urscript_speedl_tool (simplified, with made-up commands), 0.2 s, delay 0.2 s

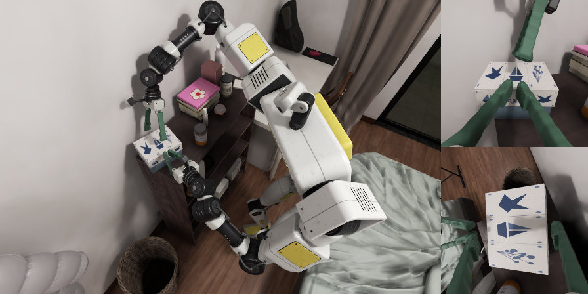R -277 908 730, -5 89 -45, -68 30 67, 124. L -210 931 630, -64 20 74, 77 18 62, 7. Camera 2090, 1 81 59, 100 -2 0

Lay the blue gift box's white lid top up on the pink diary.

right: speedl(in_tool([-0.026, 0.024, 0.064, 0.00, 0.00, 0.00]), a=5)
right: rq_move(0)
left: speedl(in_tool([-0.069, 0.012, 0.020, 0.00, 0.00, 0.00]), a=5)
left: rq_move(238)
